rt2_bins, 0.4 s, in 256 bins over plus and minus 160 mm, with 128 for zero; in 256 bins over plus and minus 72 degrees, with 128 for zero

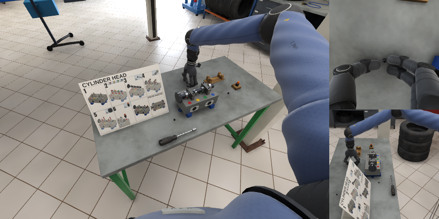R 945 -373 823, 0 0 -100, -97 -25 0, 13, tips 0 -18 158, 15 17 160, -15 17 160. Base. Head -12 49. Camera 135 -22 1539, 64 -13 -76, -21 -98 0

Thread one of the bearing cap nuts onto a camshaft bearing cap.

0 128 128 129 128 128 129 255 128 130 128 128 124 128 128 124 128 128 128 128 128 128
